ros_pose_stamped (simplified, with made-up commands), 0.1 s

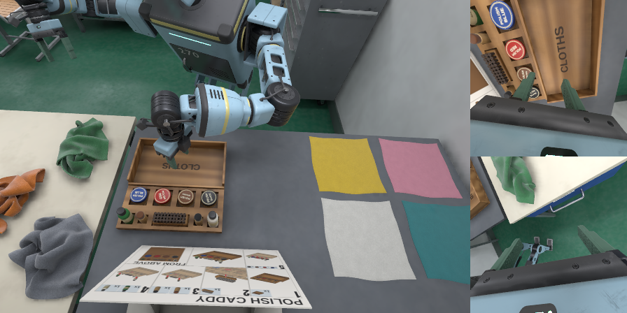R 373 -465 188, 28 32 -91, 18 -94 -28, 110. L 569 160 144, 1 0 -100, -100 8 -1, 53. Base. Camera 879 449 770, -52 -18 -84, -39 92 4
right_pose: {position: {x: 0.3725, y: -0.4652, z: 0.1880}, orientation: {x: -0.974, y: -0.068, z: -0.152, w: 0.156}}
right_gripper: {position: 0.1100}
left_pose: {position: {x: 0.5687, y: 0.1602, z: 0.1437}, orientation: {x: -0.679, y: 0.734, z: -0.002, w: 0.005}}
left_gripper: {position: 0.0532}
base: {forward: 0.0000, left: 0.0000, turn_left: 0.000}

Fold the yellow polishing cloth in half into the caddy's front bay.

right_pose: {position: {x: 0.3871, y: -0.4553, z: 0.1881}, orientation: {x: -0.964, y: -0.091, z: -0.175, w: 0.180}}
left_pose: {position: {x: 0.5690, y: 0.1602, z: 0.1436}, orientation: {x: -0.679, y: 0.734, z: -0.002, w: 0.004}}
